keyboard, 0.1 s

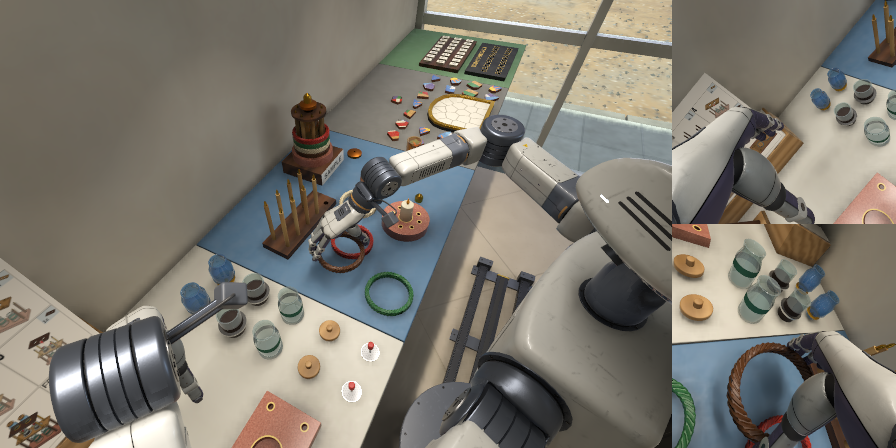R -11 698 547, 0 100 0, -95 0 -30, 96, tips 16 -21 118, 21 113 121, 4 111 123, -13 106 122, -28 102 104. L -230 462 180, 0 100 0, 68 0 -73, 96, tips 15 12 123, 21 -106 124, 4 -106 125, -13 -107 122, -28 -104 102. Base. Camera 792, -2 74 67, 100 3 0

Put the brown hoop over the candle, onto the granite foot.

R> d16 r10 w14
